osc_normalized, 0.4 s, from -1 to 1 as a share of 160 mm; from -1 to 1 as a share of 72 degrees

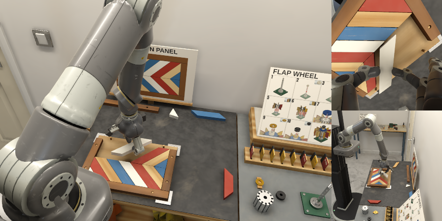R 496 57 922, 2 2 -100, 57 82 3, 27, tips 0 -28 158, 30 113 166, 0 22 161, -30 111 168. Base. Camera -117 -325 1794, 68 26 -69, 38 -92 3

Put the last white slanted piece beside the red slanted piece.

[0.032, -0.141, -0.096, -0.003, 0.000, 0.025, 0.84, 0.000, 0.000, 0.000, 0.000, 0.000, 0.000, 0.000, 0.000, 0.000, 0.000, 0.000, 0.000, 0.000, 0.000, 0.000]
